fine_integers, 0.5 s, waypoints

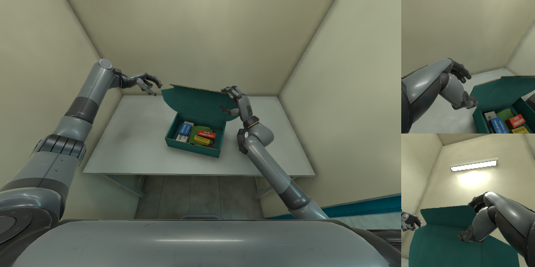R 580 -100 293, 66 71 -24, 45 -11 89, 53, tips 16 12 123, 27 83 124, 6 81 125, -13 40 66. L 713 230 250, -14 -76 -63, -97 23 -6, 50, tips 17 -13 124, 27 -80 125, 6 -80 125, -13 -41 67. Base. Head 0 54. Camera 123 0 678, 58 0 -81, 0 -100 0
58030,-10044,29285,12768,19466,17881,5292,1648,1244,12339,2684,8284,12440,560,8089,12456,-1310,4012,6641,71318,23012,24956,14506,-18813,7586,5008,1712,-1347,12361,2657,-8003,12476,560,-8006,12452,-1315,-4072,6659,0,0,0,13,9487

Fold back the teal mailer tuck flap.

55744,-14172,30281,14871,20097,17486,5110,1675,1187,12328,2685,7993,12485,560,8160,12474,-1323,4014,6616,71284,22989,24960,14504,-18815,7587,5000,1721,-1359,12396,2680,-8003,12439,560,-8033,12440,-1309,-4055,6636,-13,0,-2,10,9485
